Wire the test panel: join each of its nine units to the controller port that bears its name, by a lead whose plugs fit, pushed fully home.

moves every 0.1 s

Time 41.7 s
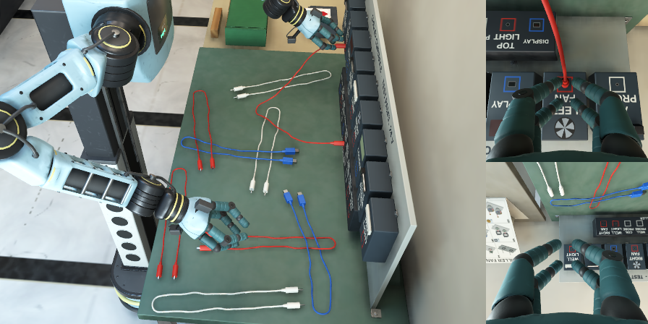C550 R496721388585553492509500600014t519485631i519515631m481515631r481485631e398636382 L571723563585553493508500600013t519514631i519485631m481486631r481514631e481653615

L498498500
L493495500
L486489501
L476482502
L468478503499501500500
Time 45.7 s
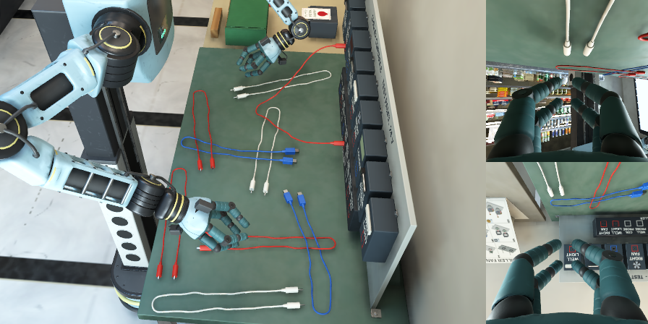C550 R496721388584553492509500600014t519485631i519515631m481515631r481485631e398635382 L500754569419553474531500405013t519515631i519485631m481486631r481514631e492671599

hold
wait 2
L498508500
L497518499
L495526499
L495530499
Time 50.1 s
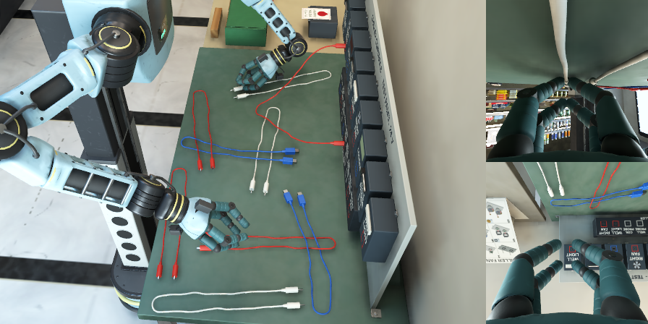C550 R496721388584553493509500600014t519485631i519515631m481515631r481485631e398635381 L498770569419553474531501405002t519509631i519490632m481493630r481506631e493683586

Lt500506500i500496499m500492500r500509500
Lt500506500i500495499
Lt500505501i500495500m500494501
Lt500504500i500497500
Lt500503500i500499500
hold
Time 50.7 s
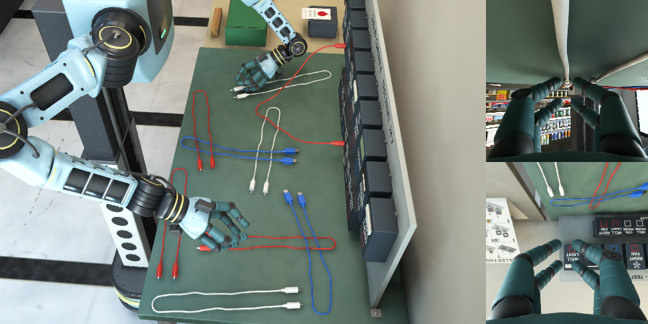C550 R496721388585553493509500600014t519485631i519515631m481515631r481485631e398635382 L498771569419553474531501405015t519516631i519485631m481486631r481514631e493683586

L498500499
L498500499499500499500t500499500
L498500499t500498500
Lt500498499i500504499m500504498r500497499
Lt500496499i500507498m500507497r500494498
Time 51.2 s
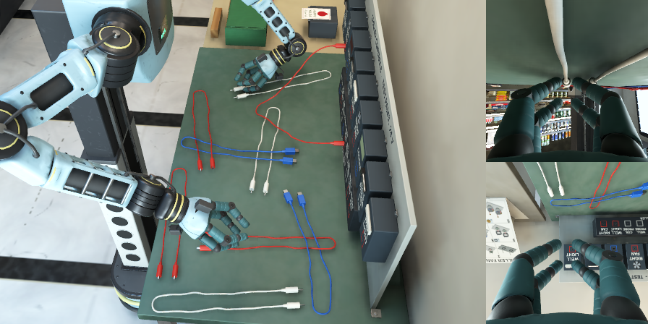C550 R496721388585553493509500600014t519485631i519515631m481515631r481485631e398635382 L498771569420553474531500405012t519515630i519486631m481487631r481513630e493683587

Lt500500501i500500501m500499500r500501501
Lt500501501i500498501m500497501
hold
hold
Li500497500
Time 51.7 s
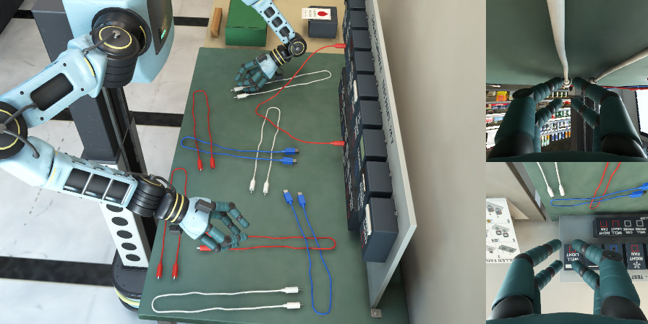C550 R496721388585553493509500600014t519485631i519515631m481515631r481485631e398635382 L498771568420553474531500405012t518515631i519487631m481486631r481515631e493683587

L499501501t500495500i500504500m500505500r500495500
L499502501
L499503501t500495500r500494500
Lt500495500i500505500m500505500r500494500
Lt500495500i500505500m500505500r500494500
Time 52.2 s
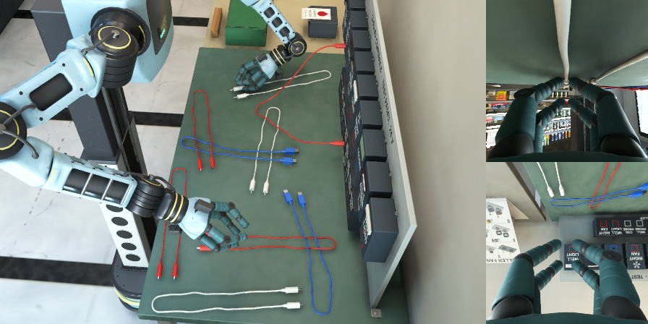C550 R495721387585553493509500600014t519485631i519515631m481515631r481485631e398635381 L498771569420553474531500405005t518509631i519488631m481491631r481508631e493683586

L498502500t500499500i500503500m500505500
Lt500498499i500504499m500502499r500497499
L498502500t500495497i500509496m500506496r500493496
Lt500493497i500511496m500508496r500491495
hold
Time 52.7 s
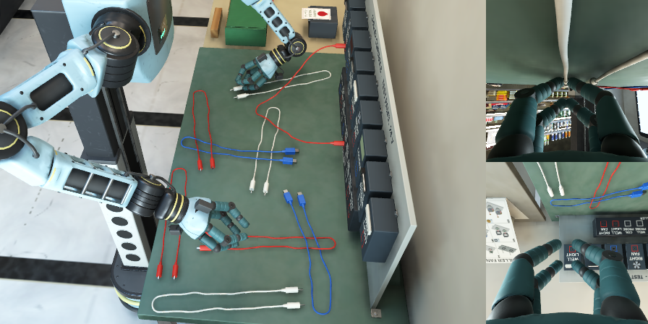C550 R495721388585553493509500600014t519485631i519515631m481515631r481485631e398636381 L498771569419553474531500405003t518507631i519488631m481493630r481505631e493683587

Lr500492496
hold
L499497500i500511496
L499490499
L500478500i500509496m500507497r500493497
L503465502500497500500t500497499i500506498m500504499r500496499
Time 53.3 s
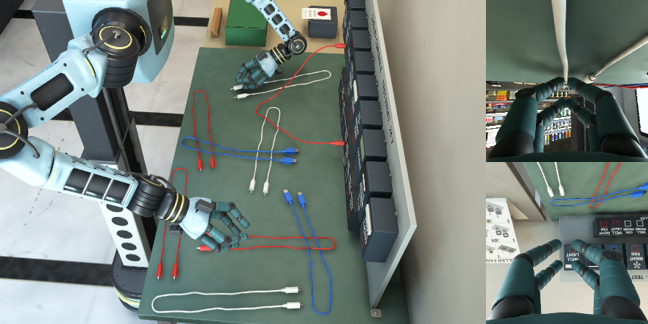C550 R496721388584553493509500600014t519485631i519515631m481515631r481485631e398636381 L498768568420553474531500405002t518507631i519489631m481493631r481505631e493680590

L511456506500491499500
L526452512501482498500m500505498r500495498
L536454516502474496500t500495498i500508497m500506497r500494497
L540461518503469495500i500509497m500507497r500493497
L537468516504467494500t500494497i500510496r500492496
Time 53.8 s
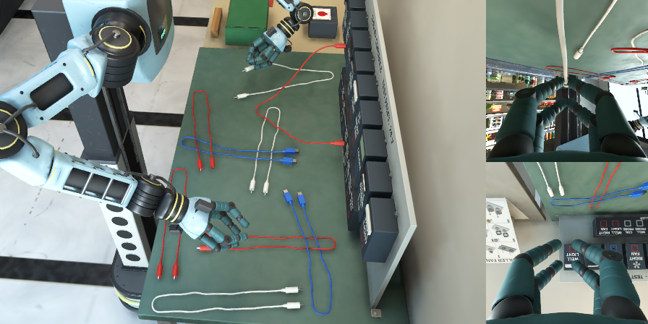C550 R496721388585553493509500600014t519485631i519515631m481515631r481485631e398636382 L509749573432558455555500417003t518508631i519489631m481493631r481505631e489668604

L532474514506466494500m500508496r500491496
L527478511507466494500i500510496
L523481509508466494500
L521482507509466494500t500494498i500509496m500507497r500493496
L521483506510466495500i500510496m500508497r500492496
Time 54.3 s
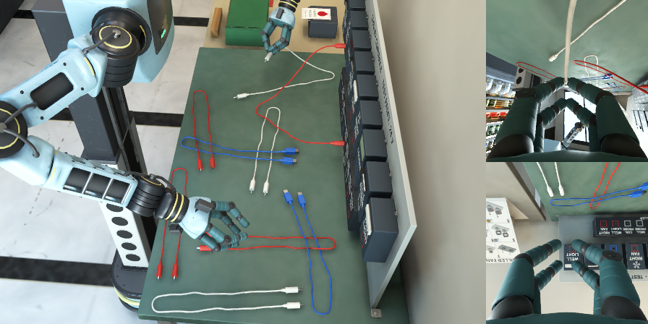C550 R496721388585553492509500600014t519485631i519515631m481515631r481485631e398636382 L523740577467569436589500454002t518507631i519489631m481493630r481505631e478658616

L520484506509466497500
L520485507508466498500
L520485507505465499500t500495498i500507497m500505498r500494498
L519486507502465500500t500496498i500506497m500504498r500496498
L517487507499465500500t500496499i500506498
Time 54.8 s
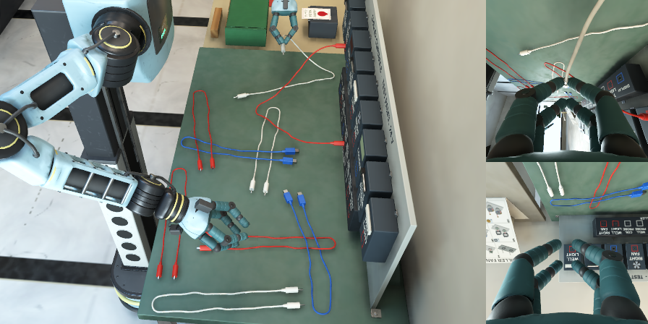C550 R496721388585553492509500600014t519485631i519515631m481515631r481485631e398636381 L533733580503577436600500505002t518508631i519489631m481493631r481506631e466651622

L516488508496465499500
L514488508494465498500
L513488508492466496500
L512489508492466495500
L512490508493466495500
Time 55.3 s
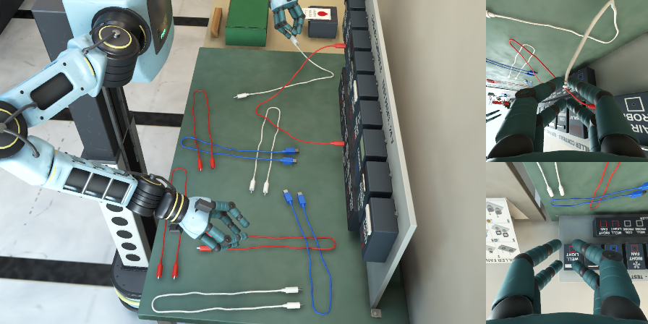C550 R496721388585553492509500600014t519485631i519515631m481515631r481485631e398636381 L541728583538571441584500555003t518508632i519488632m481493631r481506631e457646624

L512490507494466494500t500496498i500508497m500505498r500494498
L512489507494466493500t500495497m500506497r500493497
L511489506495466493500i500509496m500507497
L511490507496467493500t500494497i500511496m500508497r500491496
L513490505496469492500i500510496m500507497r500492497
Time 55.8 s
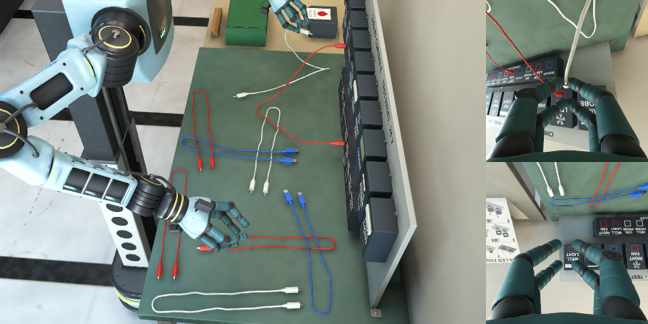C550 R495721388585553492509500600014t519485631i519515631m481515631r481485631e398635381 L547724587570561463546501589002t518507631i519489631m481493630r481506631e451643625

L519491504497469492500i500510496m500508497r500492496
L526494503498471492500m500507497r500493497
L534499501499478495500m500508497r500492496
L538503499500487497500i500511496r500491496
L535504498
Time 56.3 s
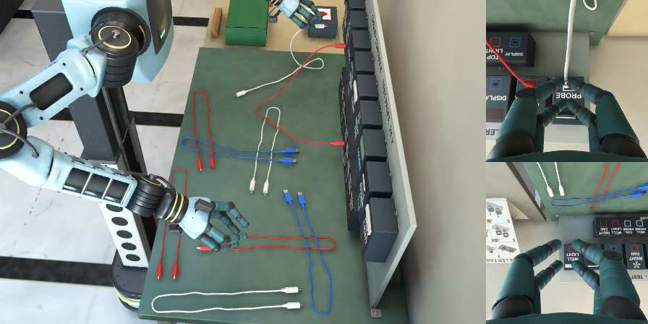C550 R495721388585553492509500600014t519485631i519515631m481515631r481485631e398635381 L559722588584553491510501599002t518507631i519489631m481493631r481505631e458648624

L527504498
L516502498
L507500499
Lt500495498i500508497m500506497r500494497
Lt500496499i500506498m500504498r500496498
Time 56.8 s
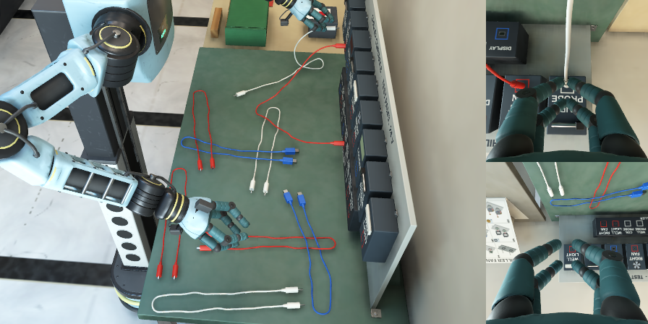C550 R496721388584553492509500600014t519485631i519515631m481515631r481485631e398635381 L567723588584553492509501600002t518507631i519489632m481493631r481505631e463652622

hold
hold
Lr500495498
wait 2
L502499500
L504498500501499501500
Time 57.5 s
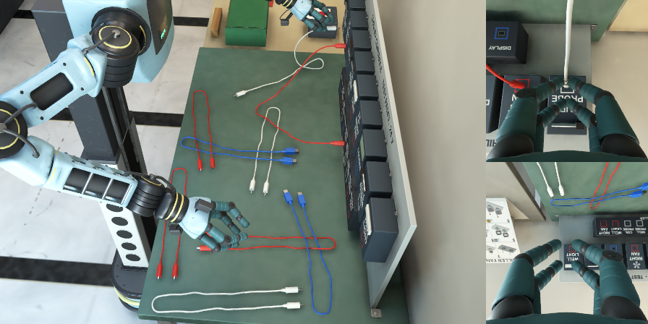C550 R496721388585553492509500600014t519485631i519515631m481515631r481485631e398636381 L567723588584553492509501600002t518508631i519489632m481493631r481506631e464652622

L505498500
L505498500
hold
hold
hold
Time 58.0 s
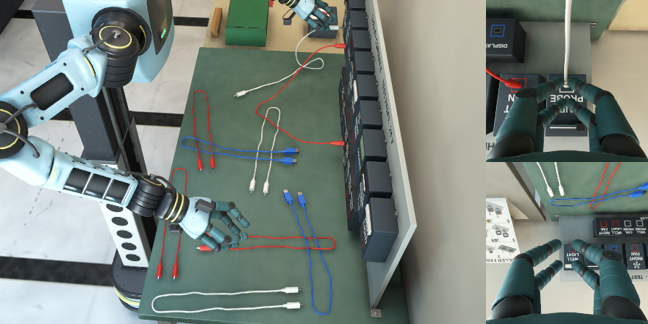C550 R496721388584553492509500600014t519485631i519515631m481515631r481485631e398635381 L569723588584554493508500600002t518508631i519489632m481493631r481506631e465653622

hold
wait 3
L501499500501500501500
L503499500
L504499500
L504499500
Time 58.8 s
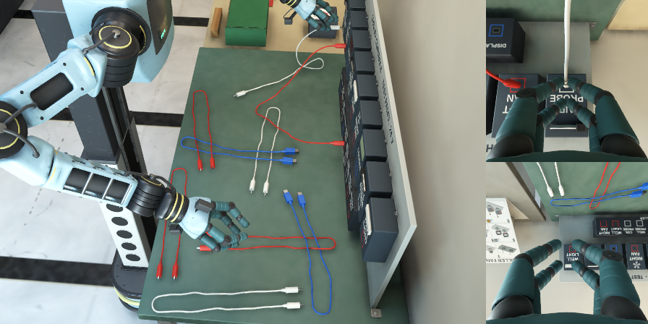C550 R496721388585553492509500600014t519485631i519515631m481515631r481485631e398635381 L570722588583555494508499600002t518508631i519489632m481493631r481506631e466653622

hold
hold
hold
hold
hold
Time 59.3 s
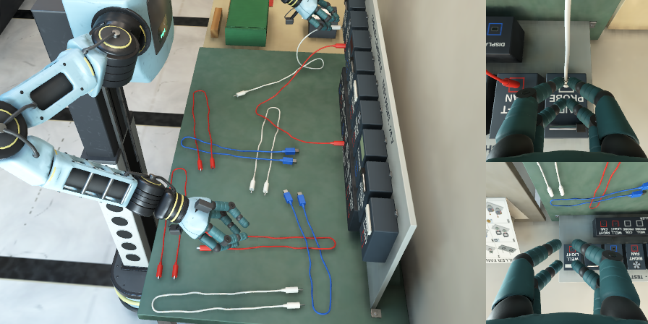C550 R496721388585553492509500600014t519485631i519515631m481515631r481485631e398635381 L571722588583555494508499600002t518508631i519489632m481493631r481506631e466653621

hold
L500500499
hold
hold
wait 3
L503499500499500499500
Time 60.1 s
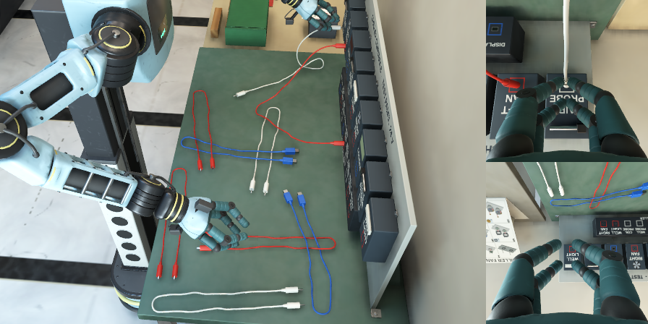C550 R495721388585553492509500600014t519485631i519515631m481515631r481485631e398635381 L571722588583555494508499600002t518508631i519489632m481493631r481506631e466653621

L507499501499500498500
L511499501499500498500
L514499500
L515500499
L515501499e507508496
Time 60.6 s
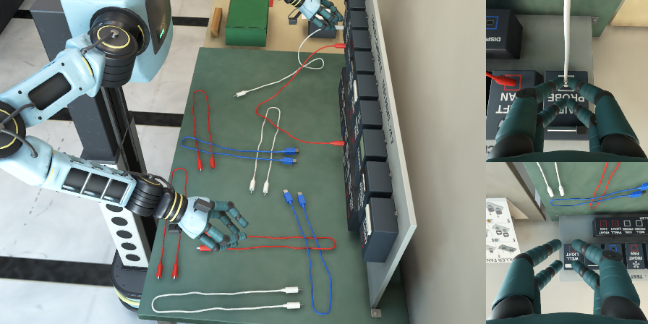C550 R495720388585553493509500600014t519485631i519515631m481515631r481485631e398635381 L574722588584554493508500600002t519507631i519489632m481493631r481506631e468655620

hold
hold
L511501499
hold
L511501499
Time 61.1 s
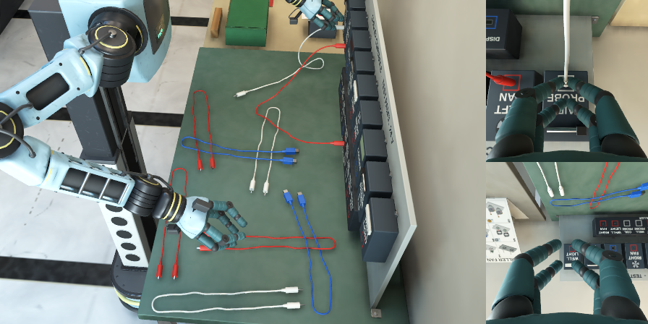C550 R494720388585553493509500600014t519485631i519515631m481515631r481485631e398636381 L574722588584554493508500600002t519507631i519489631m481493631r481506631e469656620

L510501499t500495498i500508497m500507497r500493497
L506501499t500494498i500510497m500508497r500492497
L502501500
L499501500
L497501500r500492496
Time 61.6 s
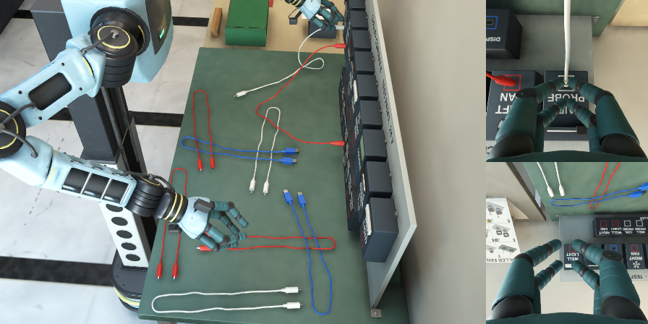C550 R495721388585553492509500600014t519485631i519515631m481515631r481485631e398636381 L574722588584554493508500600002t519508631i519489631m481493631r481505631e468655621

L497501500
hold
Lt500493497i500511496m500509496r500491496
hold
hold
Lt500494497i500510495m500508496r500492496
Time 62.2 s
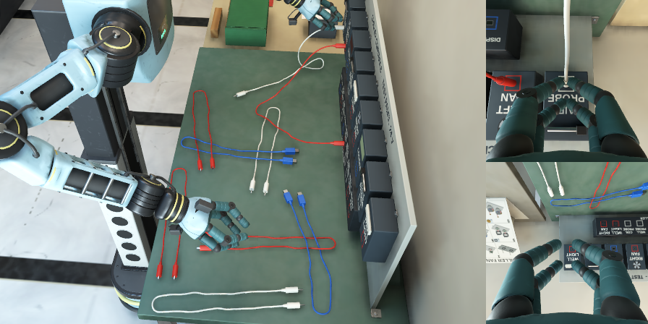C550 R496721388584553492509500600014t519485631i519515631m481515631r481485631e398636381 L573722588584553493508500600002t519508631i519489632m481493631r481505631e467655621

L498500500t500499498i500505497m500502498r500499498
Lt500505500i500499499m500495500r500506500
Lt500506500i500496499m500492500r500509500
Lt500506501i500496500
Lt500504500
Lt500501500i500499500
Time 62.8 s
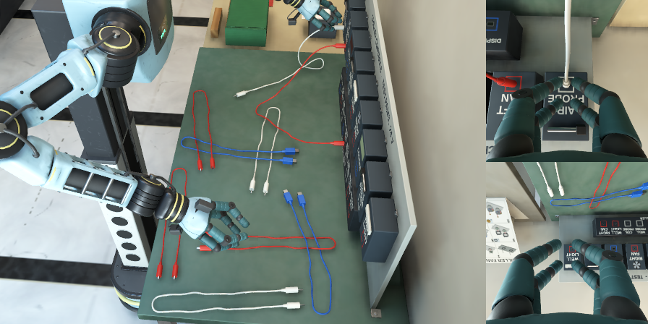C550 R496721388585553493509500600014t519485631i519515631m481515631r481485631e398636381 L573723588584553493508500600012t519514631i519486631m481486631r481514631e467655621

hold
L496497500
L490493501
L481486501
L471479502500499499500
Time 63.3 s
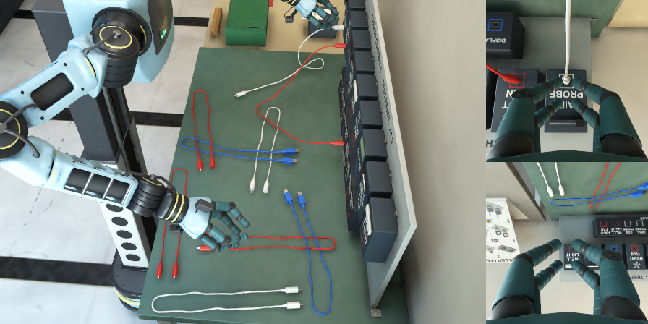C550 R496721388584553492509500600014t519485631i519515631m481515631r481485631e398636381 L569720588584553493508500600012t519514631i519486631m481485631r481514631e465653622

L460480500500503500500
L450489495500510501500
L446503489501519503500
L448517483501526505500
L454526481502531507500
